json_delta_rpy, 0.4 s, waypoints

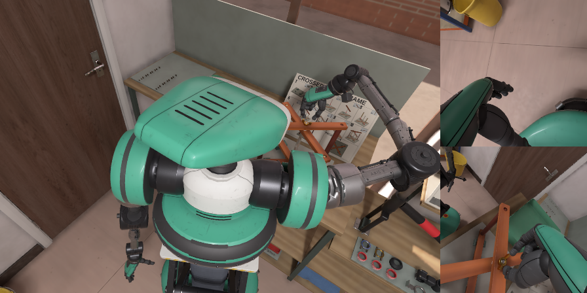R 434 -300 1171, 0 -9 -100, 20 98 -9, 11, tips 15 28 124, 15 64 125, 7 44 74, -10 40 66, -21 39 60. L -5 332 445, 5 -47 -88, 40 -80 45, 96, tips 15 12 123, 21 -106 124, 4 -106 125, -13 -107 122, -28 -104 102. Base. Camera -362 -20 1829, 66 4 -75, 13 -99 6

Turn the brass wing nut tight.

{"right": {"position": {"x": -0.7, "y": 1.6, "z": -2.2}, "rotation": {"roll": -0.1, "pitch": 0.3, "yaw": 38.6}, "grip": 0.10, "thumb": {"thumb_x": 0.4, "thumb_y": 0.9, "thumb_z": 0.2}, "index": {"index_x": -1.0, "index_y": -0.2, "index_z": 0.0}, "middle": {"middle_x": 0.0, "middle_y": -0.1, "middle_z": -0.7}, "ring": {"ring_x": 0.0, "ring_y": 0.1, "ring_z": -0.6}, "little": {"little_x": 0.4, "little_y": 0.1, "little_z": -0.7}}, "left": {"position": {"x": 0.2, "y": -0.2, "z": 0.0}, "rotation": {"roll": 0.1, "pitch": 0.0, "yaw": 0.0}}, "base": {"forward": -0.2, "left": -0.3, "turn_left": 0.0}}
